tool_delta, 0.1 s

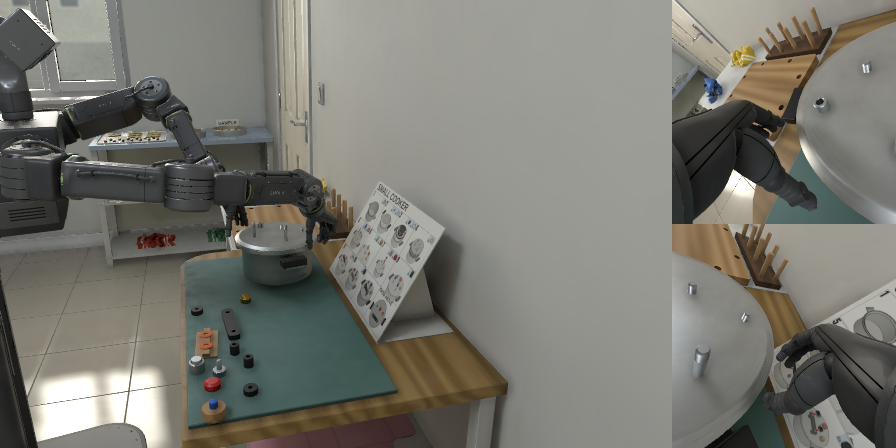R -50 508 1311, -11 99 5, 56 2 83, 40, tips 13 13 104, 20 66 106, 6 66 105, -8 34 56, -18 33 50. L -274 507 1417, 8 100 -4, -29 -2 -96, 81, tips 13 10 103, 18 -87 105, 3 -90 105, -11 -87 103, -24 -85 87. Base. Camera 624, 0 33 94, 100 0 0

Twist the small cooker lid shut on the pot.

R500500500500500500498t500501500i500498499m500499500r499500500l500500500 Lt500497501i500501500m500501500r500499499l501500500 B500500500
